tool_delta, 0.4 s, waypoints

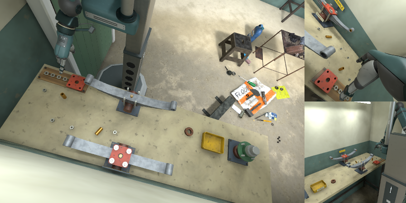R -259 643 426, -16 99 4, -25 0 -97, 72, tips 15 -13 123, 15 105 124, 6 43 74. Base. Camera 866, 19 91 37, 98 -21 0

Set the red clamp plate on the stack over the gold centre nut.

R524502657500500500499t500500500i500500500m499500500 B500500500
